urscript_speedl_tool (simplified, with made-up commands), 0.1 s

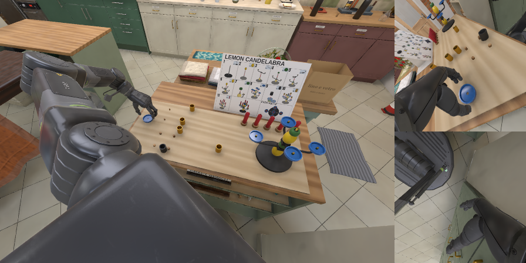R 248 718 -246, -47 48 -74, 42 86 30, 96, tips 15 -12 123, 24 105 124, 6 106 125, -10 40 66, -21 39 60. L -275 577 545, 0 100 0, -97 0 24, 68, tips 15 -5 125, 24 -88 125, 6 -88 125, -10 -40 66, -21 -39 60. Base. Head 44 53. Camera 1453, 0 80 60, 100 0 0

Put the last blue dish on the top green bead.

right: speedl(in_tool([0.000, 0.000, 0.000, 0.00, 0.00, 0.00]), a=5)
right: rq_move(0)
right: set_thumb([0.000, 0.000, 0.000])
right: set_index([0.000, 0.000, 0.000])
right: set_middle([0.000, 0.000, 0.000])
right: set_ring([0.000, 0.000, 0.000])
right: set_little([0.000, 0.000, 0.000])
left: speedl(in_tool([0.002, 0.001, 0.052, 0.00, 0.00, 0.00]), a=5)
left: rq_move(87)
left: set_thumb([0.000, -0.028, 0.000])
left: set_index([0.000, 0.000, 0.000])
left: set_middle([0.000, 0.000, 0.000])
left: set_ring([0.010, 0.000, -0.011])
left: set_little([0.000, 0.000, 0.000])
set_base([0.000, 0.000, 0.00])
set_head([0.00, 0.00])
